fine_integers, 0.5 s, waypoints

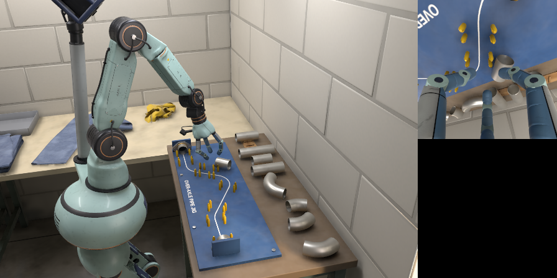R 379 -14 97, 24 -14 -96, 93 31 18, 43, tips 0 -29 147, 26 15 147, -26 15 147. Base. Camera -200 -1234 861, 38 80 -46, 90 -44 -4
37897,-1409,9677,16964,23081,388,4298,0,-2949,14671,2572,1456,14664,-2556,1459,14680,0,0,0

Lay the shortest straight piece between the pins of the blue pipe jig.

39604,-67,10657,13368,25572,761,5979,0,-3767,14669,3293,1913,14659,-3277,1915,14675,-1,-31,1
